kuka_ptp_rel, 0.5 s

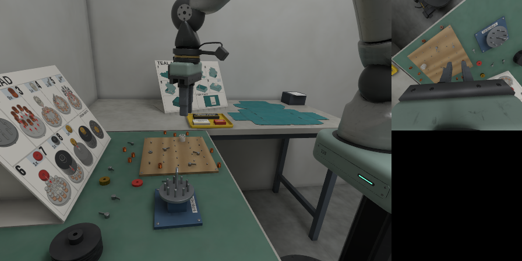R joints -6 27 -19 104 11 51 7, 531 -78 982, -1 0 -100, 43 90 0, 22. Torso joints 529. Base. Camera 588 476 1133, -14 -93 -35, -99 14 4

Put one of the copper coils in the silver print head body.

PTP_REL {A1 -1.47, A2 6.94, A3 -2.90, A4 -3.76, A5 5.00, A6 -1.92, A7 16.23}
